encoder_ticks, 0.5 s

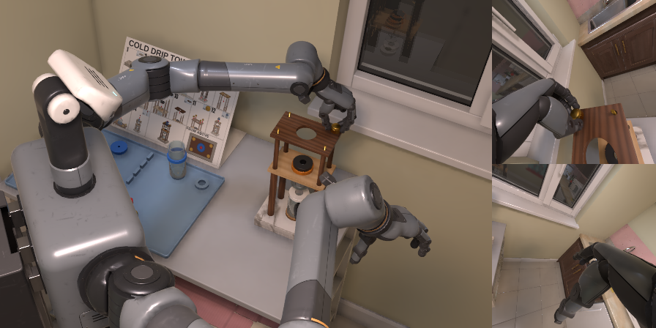R joints 79 94 -65 133 75 -69 64, 543 -223 1338, 0 0 -100, 100 0 0, 96, tips 17 -13 122, 29 106 123, 6 107 125, -18 107 121. L joints 54 51 -45 77 65 -58 8, 732 256 1161, 0 2 -100, -92 39 1, 16, tips 17 -31 123, 25 -66 125, 6 -61 125, -13 -41 59. Torso joints 867. Base. Camera -14 -780 2315, 30 62 -72, 91 -40 3
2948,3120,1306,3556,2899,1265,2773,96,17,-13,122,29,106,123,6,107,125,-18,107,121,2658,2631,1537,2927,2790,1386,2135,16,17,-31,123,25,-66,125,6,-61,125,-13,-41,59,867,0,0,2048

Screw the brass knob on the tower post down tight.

2949,3124,1308,3562,2900,1264,2775,96,17,-13,122,29,106,124,6,107,125,-18,107,121,2791,2514,1597,2574,3110,1204,1403,2,17,-39,121,25,-59,123,6,-56,122,-13,-42,57,867,0,0,2048
